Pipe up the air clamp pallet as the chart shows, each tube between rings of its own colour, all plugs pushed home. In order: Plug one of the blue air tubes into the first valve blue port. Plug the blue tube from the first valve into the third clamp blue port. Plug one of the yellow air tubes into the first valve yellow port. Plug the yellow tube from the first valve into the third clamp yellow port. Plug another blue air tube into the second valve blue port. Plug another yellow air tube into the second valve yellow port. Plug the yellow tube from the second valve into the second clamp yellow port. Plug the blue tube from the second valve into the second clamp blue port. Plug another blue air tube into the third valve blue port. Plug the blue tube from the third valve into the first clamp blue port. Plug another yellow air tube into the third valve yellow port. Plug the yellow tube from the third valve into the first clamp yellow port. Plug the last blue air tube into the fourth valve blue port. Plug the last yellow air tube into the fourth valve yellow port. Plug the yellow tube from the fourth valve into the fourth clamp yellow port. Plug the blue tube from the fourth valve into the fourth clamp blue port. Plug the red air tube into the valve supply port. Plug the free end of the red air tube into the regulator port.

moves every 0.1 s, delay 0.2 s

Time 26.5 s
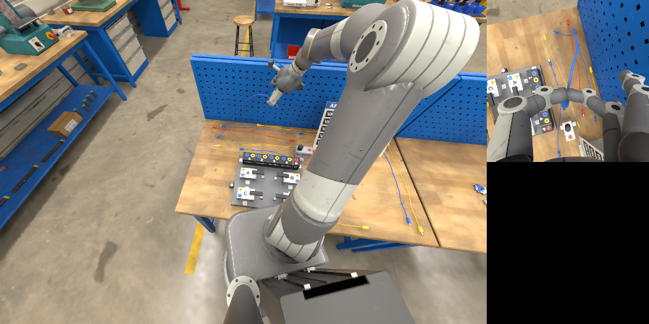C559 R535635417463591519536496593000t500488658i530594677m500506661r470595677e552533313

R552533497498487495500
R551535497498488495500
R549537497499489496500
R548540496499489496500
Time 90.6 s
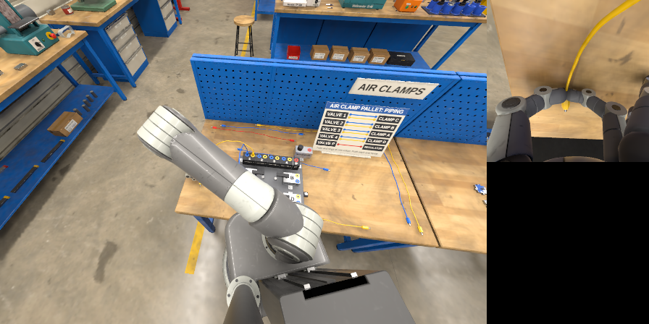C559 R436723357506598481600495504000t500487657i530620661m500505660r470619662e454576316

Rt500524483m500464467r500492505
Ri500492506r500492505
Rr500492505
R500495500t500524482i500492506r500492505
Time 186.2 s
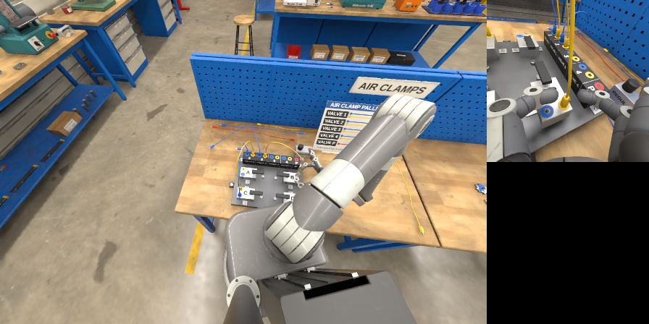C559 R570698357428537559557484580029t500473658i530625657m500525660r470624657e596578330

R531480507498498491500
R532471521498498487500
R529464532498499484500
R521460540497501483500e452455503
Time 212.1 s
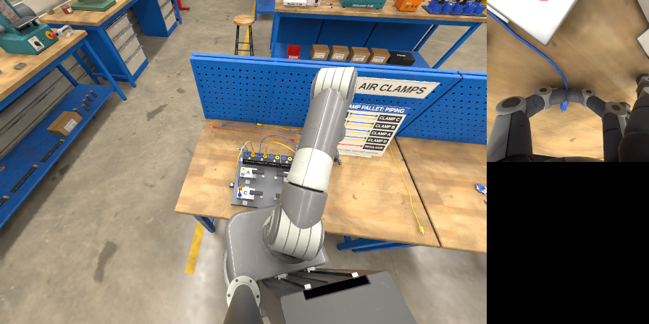C559 R614721376516598486587493549000t500487657i530615664m500506660r470604672e557573353

Ri500492505
hold
R499499499i500492505r500497501
R499493499
R499485499i500492505
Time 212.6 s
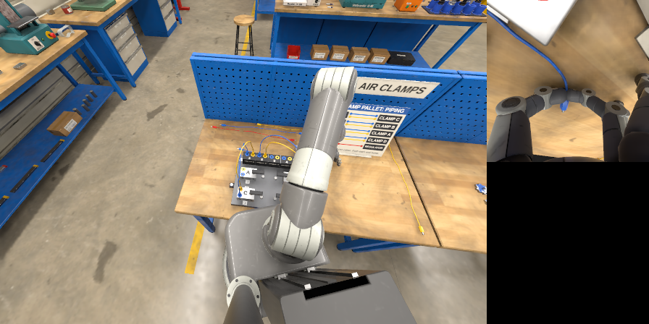C559 R614721376516598486587493549000t500487657i530613665m500506660r470597675e557573353

R500477499i500492504
R500476500t500522485i500492504m500466471r500498501
R500481500t500519487i500491504m500470476r500492503
R500488500t500516490i500493504m500474481r500491503
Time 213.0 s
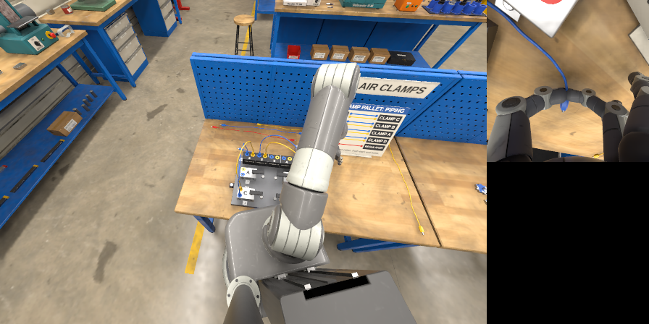C559 R614714376515598485587494549000t500487657i530604671m500506660r470595676e555567350

Rt500513492i500494503m500478485r500494502
R500499500m500479486r500501500
Rt500513492i500496502r500505499
Ri500498502r500505498
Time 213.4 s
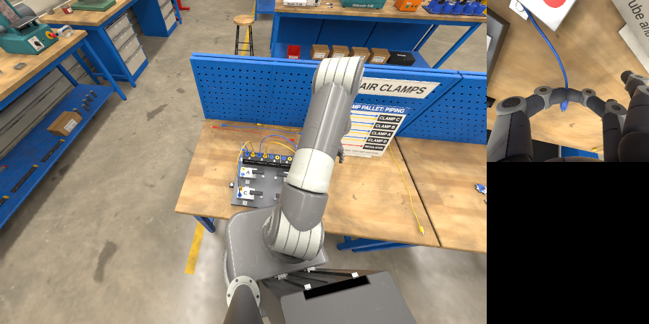C559 R614709376515598485587494549000t500487658i530595675m500506661r470587679e554565349

Ri500500501r500504498
hold
hold
Rr500501500
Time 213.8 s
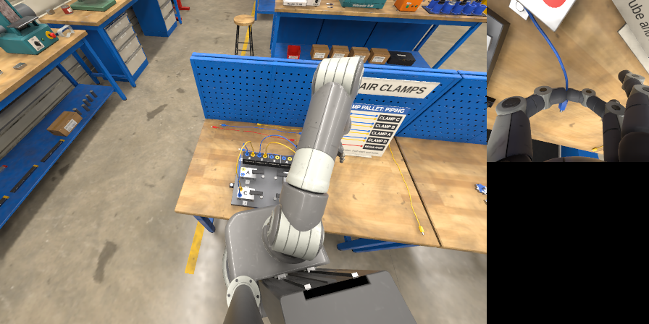C559 R614710376515598485587495549000t500487658i530594677m500506661r470593677e554565349

hold
hold
hold
hold
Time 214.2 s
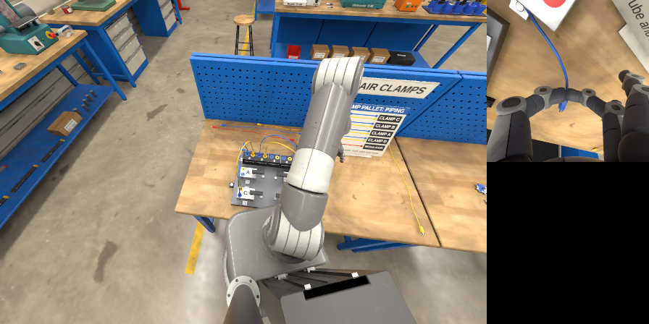C559 R614710376515598485587495549000t500487658i530594677m500506661r470594676e554565349

R499491501
R497482503
R492475506500500501500
R487470510
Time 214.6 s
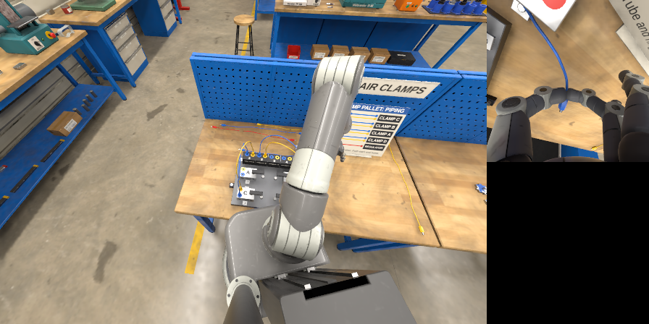C559 R613706376515598485587494549000t500487658i530594677m500506661r470594677e553562348

R480465518t500514491m500477483
R473462524500500501500t500516489i500501499m500474480r500501500
R468462529501500502500t500519487m500470476
R465464530503500504500t500521485m500467472
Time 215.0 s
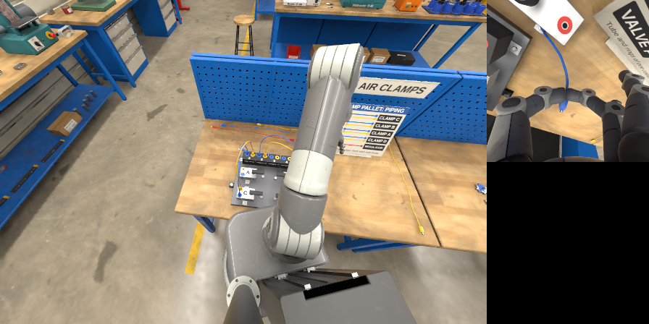C559 R604691384514598485587495549000t500487658i530594677m500506661r470594677e545554343

R464467531505500505500t500523483m500465468
R464468532507500505500t500525481m500462465
R463469531508500505500r500499500
R462469530509500505500t500523484i500498501m500465470r500498500
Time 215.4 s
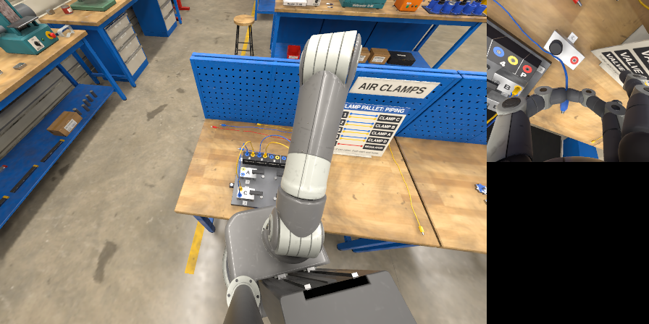C559 R588675398508599493587497549000t500487658i530595676m500505661r470595676e538547338

R461469528509499506500t500520486i500496502m500469474r500497501
R459469526510499506500t500517489i500493503m500473480r500494502
R458469523510500506500t500514491i500495502m500477484r500496502
R455470519510500506500t500513492i500499500m500478485r500499500
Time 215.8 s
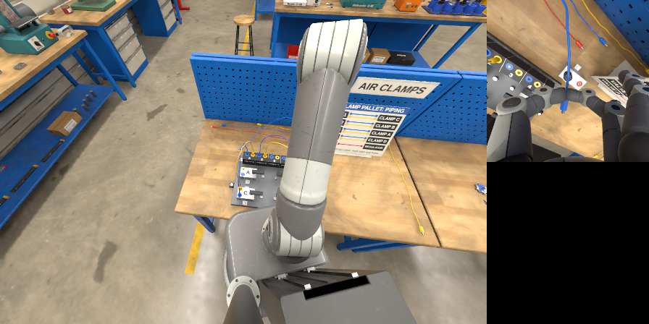C559 R571662410500600507587497550000t500487658i530591677m500506661r470592677e534540330

R455471516511499506500t500515490i500503499m500476483r500503499
R455472513510498506500t500514491i500504499m500478484
R461476509509498505500t500515490i500504499m500476483r500503499
R467482506507498504500t500514491m500478484r500502499
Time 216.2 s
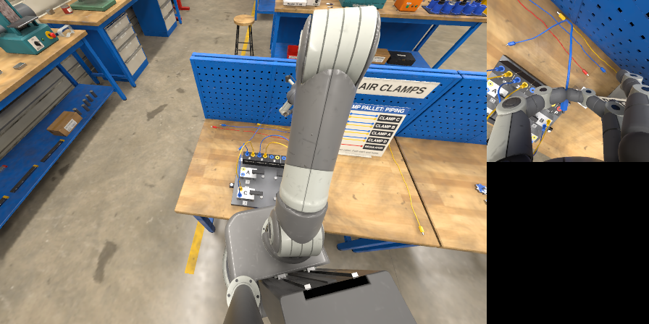C559 R551648418491597522586496550000t500487659i530592677m500506662r470592677e531533320

R475487504505498503500t500515490m500476483
R482490503504499502500t500514491m500478484
R491495501
Rr500501500
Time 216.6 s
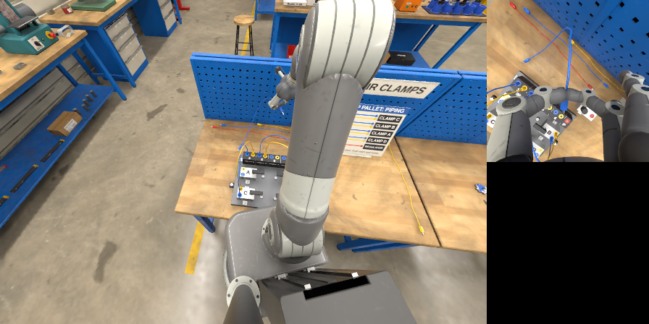C559 R539642420487594530585495552000t500486659i530594677m500506662r470594677e529530314

R500500500500499501500
hold
R501500500500500500500
R500500500
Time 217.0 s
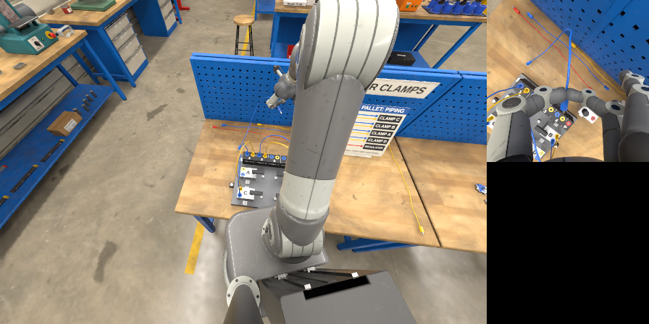C559 R538641420486594531585496552000t500486659i530594677m500506662r470595676e529530314

hold
hold
hold
R499499500
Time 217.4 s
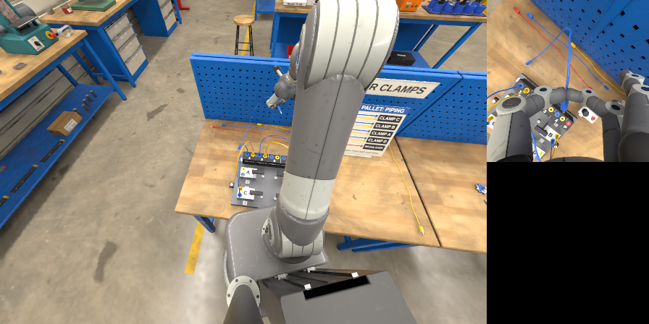C559 R538641420486594531585496552000t500486659i530594677m500506662r470595677e529530314

R492496501502500501500
R484492501504499501500
R474486502505498502500
R464482503506497503500
